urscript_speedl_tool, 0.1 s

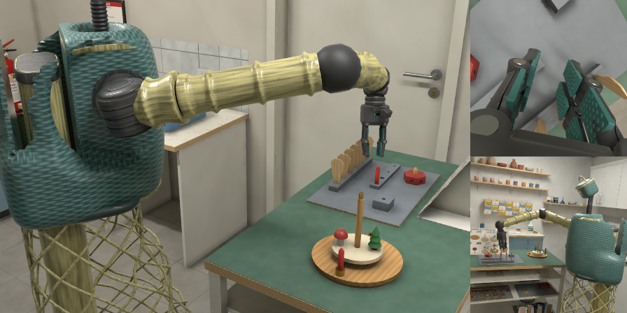R 430 658 1604, -2 97 -26, -100 -2 1, 32. Base. Camera 1667, -1 39 92, 100 2 0

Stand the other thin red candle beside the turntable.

speedl(in_tool([-0.031, -0.044, 0.086, -0.01, 0.00, 0.12]), a=5)
rq_move(182)
set_base([0.000, 0.000, 0.00])
